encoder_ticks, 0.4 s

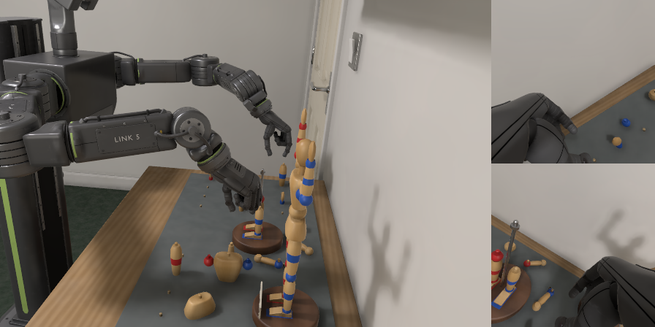R joints 90 64 -83 89 81 -59 31, 608 -333 151, 0 18 -98, 100 0 0, 16, tips 12 19 105, 12 59 105, 6 37 62, -9 34 55, -18 33 50. L joints 94 20 -90 79 61 -70 76, 648 22 145, 3 -17 -98, -99 -14 0, 17, tips 13 -19 104, 12 -60 105, 6 -37 62, -8 -33 55, -18 -33 50. Torso joints 586. Base. Camera 704 -1045 538, -12 92 -38, 99 16 6
3068,2772,1101,3057,2968,1380,2396,16,12,19,105,12,59,105,6,37,62,-9,34,55,-18,33,50,3113,2274,1023,2945,2740,1251,2912,17,13,-19,104,12,-60,105,6,-37,62,-8,-33,55,-18,-33,50,586,0,0,2048

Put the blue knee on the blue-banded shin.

3067,2772,1101,3057,2969,1381,2395,16,13,19,105,12,59,105,6,37,62,-9,34,55,-18,33,49,3113,2273,1022,2945,2740,1251,2912,17,13,-20,104,12,-60,105,6,-37,62,-8,-33,55,-18,-33,49,586,2,6,2063
